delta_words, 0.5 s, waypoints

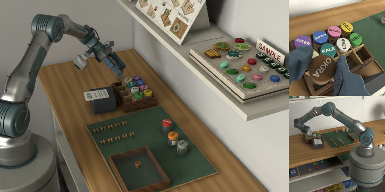R -118 1062 1807, 66 70 -26, -36 -1 -93, 41. Base. Camera 1201, 0 56 83, 100 -1 0

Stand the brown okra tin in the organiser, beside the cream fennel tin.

R left 3 down 2 away 3 tipaway 0 close 5 B500500500
